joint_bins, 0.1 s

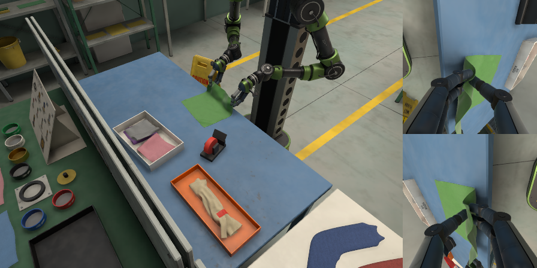R joints -50 -41 134 -69 -48 -99, 353 -98 60, 60 13 -79, -80 4 -60, 0, tips 0 -9 146, 12 5 147, -12 3 147. L joints -36 -40 134 -61 -34 -109, 374 112 61, 60 -15 -79, 80 1 61, 0, tips 0 5 146, 12 -3 147, -12 -4 147. Torso joints 578. Base. Camera 1140 888 944, -40 -57 -72, -80 60 -3

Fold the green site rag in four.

141 135 131 156 126 100 0 128 128 128 128 128 128 128 128 128 136 136 131 158 118 99 0 128 128 128 128 128 128 128 128 128 128 128 128 128
